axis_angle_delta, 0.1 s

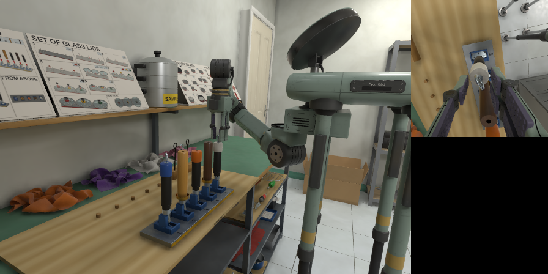R 453 149 250, 0 0 -100, -98 20 0, 34. Base. Camera 51 986 427, 47 -86 -19, -87 -48 3

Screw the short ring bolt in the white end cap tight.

position: 0.0 0.0 0.0; rotation: 0.10 -0.02 -1.00 0.2; gripper: 0.9
base: 0.0 0.0 0.0
